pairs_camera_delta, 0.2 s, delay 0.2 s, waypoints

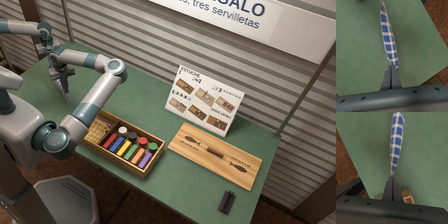R -594 -125 1641, -12 65 75, 85 -33 42, 2. L -718 -286 1760, -12 66 74, -84 33 -43, 1. Base. Camera 1390, 8 -64 -77

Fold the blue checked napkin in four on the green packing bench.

R: position x=-25 y=-28 z=+21 rotation rx=-1.7 ry=+7.0 rz=+10.0 grip=+1 | L: position x=+20 y=-45 z=+40 rotation rx=-1.1 ry=+7.3 rz=+9.9 grip=+1
